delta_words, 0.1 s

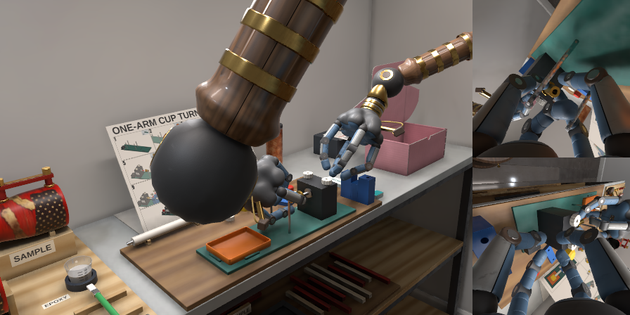R 242 395 1039, -57 71 -42, -82 -50 28, 30, tips 0 -25 179, 25 0 179, 0 25 179, -25 0 179. L 117 428 947, 67 54 51, -43 84 -33, 0, tips 0 30 179, 18 -1 178, 0 26 114, -17 1 179. Base. Camera 515, -2 32 95, 100 5 0

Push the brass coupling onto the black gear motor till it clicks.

R right 0 close 1t500500500i500500500m500500500r499499500 L right 5 away 3 tipaway 1 ccw 1 tipright 1i496500498m500500500r504500498 B500500500
